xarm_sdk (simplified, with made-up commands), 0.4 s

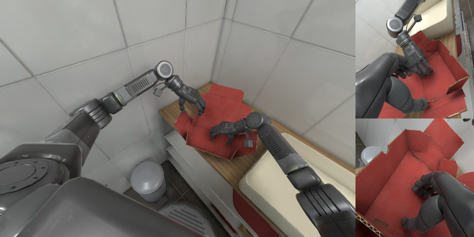R 493 -32 817, 1 0 -100, 1 100 0, 61, tips 16 7 124, 21 83 125, 4 83 125, -13 85 122, -27 87 110. L 491 134 968, 1 -18 -98, -1 98 -18, 60, tips 15 -10 124, 21 -84 125, 4 -84 125, -12 -85 122, -27 -87 109. Base. Head 22 50. Camera 64 30 1448, 59 24 -77, 38 -93 0
right.set_servo_cartesian([493.3, -32.4, 817.0, 179.7, 0.4, 179.4])
right.set_gripper_position(536)
right.move_thumb(15.7, 7.3, 124.2)
right.move_index(21.4, 82.6, 125.1)
right.move_middle(4.1, 83.2, 124.9)
right.move_ring(-12.8, 84.5, 121.7)
right.move_little(-27.4, 87.3, 109.7)
left.set_servo_cartesian([490.8, 134.5, 968.3, -169.9, 0.5, -179.1])
left.set_gripper_position(528)
left.move_thumb(15.3, -9.5, 123.9)
left.move_index(20.8, -84.2, 125.2)
left.move_middle(3.8, -84.2, 124.7)
left.move_ring(-12.4, -85.0, 121.6)
left.move_little(-27.5, -87.0, 109.1)
base.move(0.0, 0.0, 0.0)
head.move(22.1, 50.1)

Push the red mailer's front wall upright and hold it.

right.set_servo_cartesian([491.6, -34.5, 807.7, 179.9, 0.3, 179.4])
right.set_gripper_position(529)
right.move_thumb(15.4, 8.6, 124.4)
right.move_index(21.2, 83.7, 125.4)
right.move_middle(3.9, 84.0, 125.2)
right.move_ring(-12.8, 84.7, 121.7)
right.move_little(-27.3, 87.3, 109.7)
left.set_servo_cartesian([490.7, 133.6, 967.4, -169.8, 0.4, -179.1])
left.set_gripper_position(527)
left.move_thumb(15.5, -9.0, 124.0)
left.move_index(20.7, -84.0, 125.1)
left.move_middle(3.9, -84.5, 125.1)
left.move_ring(-12.4, -84.8, 121.6)
left.move_little(-27.1, -87.2, 109.4)
base.move(-0.1, 0.1, 0.0)
head.move(22.2, 50.1)
